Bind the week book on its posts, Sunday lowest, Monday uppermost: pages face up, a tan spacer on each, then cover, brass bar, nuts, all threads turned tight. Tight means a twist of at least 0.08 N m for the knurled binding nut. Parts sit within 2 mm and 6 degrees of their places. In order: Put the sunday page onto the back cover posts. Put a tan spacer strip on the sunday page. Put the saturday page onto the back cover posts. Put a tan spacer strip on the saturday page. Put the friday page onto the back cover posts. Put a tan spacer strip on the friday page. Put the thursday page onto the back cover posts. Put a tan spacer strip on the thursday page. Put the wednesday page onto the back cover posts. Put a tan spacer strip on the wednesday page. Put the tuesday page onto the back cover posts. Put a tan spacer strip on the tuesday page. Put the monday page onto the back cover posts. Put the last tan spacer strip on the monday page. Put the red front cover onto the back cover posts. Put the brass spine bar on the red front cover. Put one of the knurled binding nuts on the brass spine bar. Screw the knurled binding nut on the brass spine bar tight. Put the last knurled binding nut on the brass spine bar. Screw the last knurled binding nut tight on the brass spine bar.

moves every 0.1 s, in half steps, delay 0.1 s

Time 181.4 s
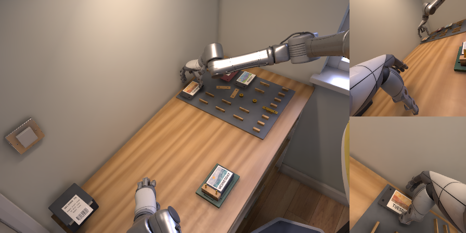C549 R504722504498600501421498561075t511505634i525597636m507597635r490544571e609653462 L466722355506594533524531408104t509510633i525388635m506387635r489387631e516661244

hold
hold
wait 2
R499496496
hold
hold
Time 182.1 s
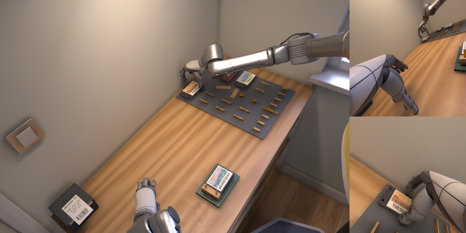C549 R504722504498600501421498562075t511505634i525597636m507597635r490544571e608653462 L466722355506594533524531408104t509510633i525388635m506387635r489387631e516661244

hold
R503506497
R503518497
R502526496
R502528496
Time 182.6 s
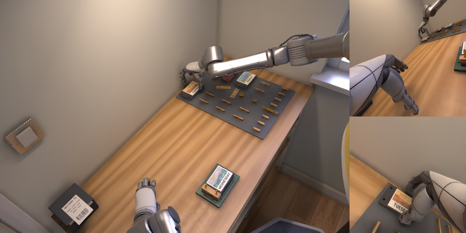C549 R504726504498600501421498561075t511505634i525597636m507597635r490544571e608655461 L466722355506594533524531408104t509510633i525388635m506387635r489387631e516661244

R500522497
R501514499
R503508497
R503506497
hold
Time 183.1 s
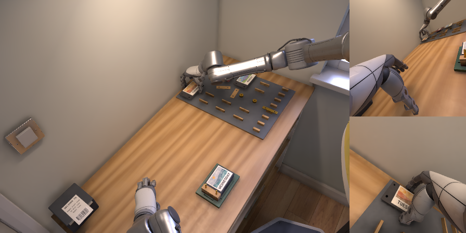C549 R504731503498600501421498561075t511505634i525597636m507597635r490544571e606657459 L466722355506594533524531408104t509510633i525388635m506387635r489387631e516661244

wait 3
Rt500501500m500498500
Rt501504500i500496500m500495500
Rm500495500
Rt501504500i500496500m500495500
Rt501504500i500496500m500499500
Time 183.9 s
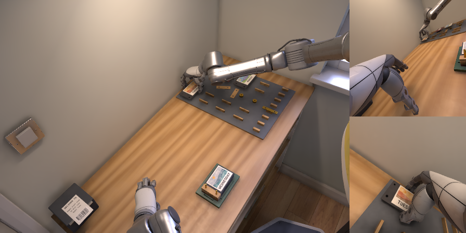C549 R504731503498600501421498561068t512508634i525593636m507592635r490544571e606657459 L466722355506594533524531408104t509510633i525388635m506387635r489387631e516661244

Rt500499500i500496500
Rt500501500i500501500m500499500
Rt500506500i500499500m500496500r500500499
Rt501509500m500496499r500500497
Rt500508500i500497500
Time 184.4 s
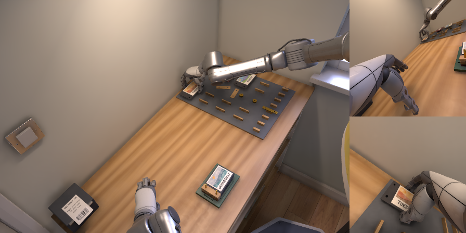C549 R504731503498600501421498561067t512509634i526592636m507592636r490544570e606657459 L466722355506594533524531408104t509510633i525388635m506387635r489387631e516661244

Rt500507500m500496499r500500497
Rt500506500r500500497
Rt500507500r500500497
R501496499t500507500r500500497
R501488499
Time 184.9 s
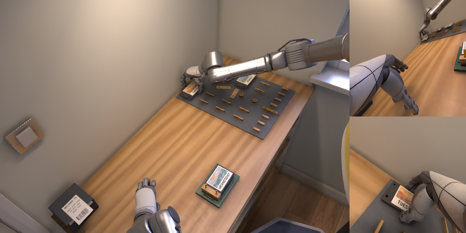C549 R504731504498600501421498561066t512509634i526592636m507592635r490544565e606657459 L466722355506594533524531408104t509510633i525388635m506387635r489387631e516661244

R500478497t500507500r499501498
R502468496
R503458492
R506448475
R510446452
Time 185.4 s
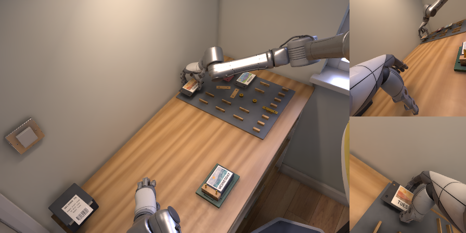C549 R505722501498600501421498562066t512509634i526592636m507592635r489545563e610654462 L466722355506594533524531408104t509510633i525388635m506387635r489387631e516661244

R516460424e532502502
R521478403e533514491
R521490392e529524481
R520494387
R520494387
